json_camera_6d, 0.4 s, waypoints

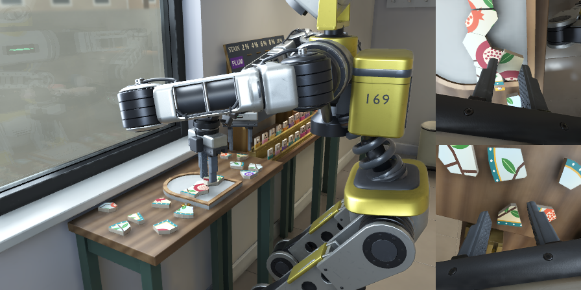R 74 5 1347, 2 95 32, -100 1 6, 49. L -25 81 1092, 2 95 31, 61 23 -76, 29. Base. Camera 488, -3 -95 -32
{"right": {"position": [0.074, 0.005, 1.347], "rotation": [-0.056, 0.320, -0.946, -0.998, 0.005, 0.061], "gripper": 0.049}, "left": {"position": [-0.025, 0.081, 1.092], "rotation": [0.793, -0.206, 0.573, 0.608, 0.235, -0.758], "gripper": 0.029}, "base": [0.000, 0.000, 0.000]}

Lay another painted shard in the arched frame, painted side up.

{"right": {"position": [0.084, 0.005, 1.373], "rotation": [-0.007, 0.320, -0.947, -1.000, 0.021, 0.015], "gripper": 0.049}, "left": {"position": [-0.009, 0.079, 1.124], "rotation": [0.928, -0.137, 0.345, 0.371, 0.288, -0.883], "gripper": 0.024}, "base": [0.000, 0.000, 0.000]}
